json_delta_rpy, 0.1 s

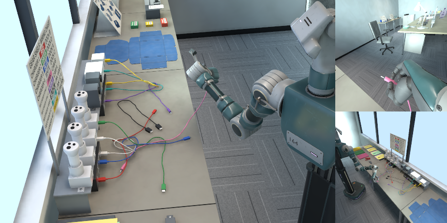R -139 -764 184, -16 -66 -73, -97 24 0, 0, tips 18 35 106, 19 55 108, 6 45 62, -10 43 56, -22 42 51. Base. Camera 914 571 1168, -43 -70 -57, -83 55 -5

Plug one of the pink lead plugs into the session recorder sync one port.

{"arm": {"position": {"x": -6.5, "y": -2.8, "z": -1.3}, "rotation": {"roll": 0.1, "pitch": -0.1, "yaw": -1.1}}}
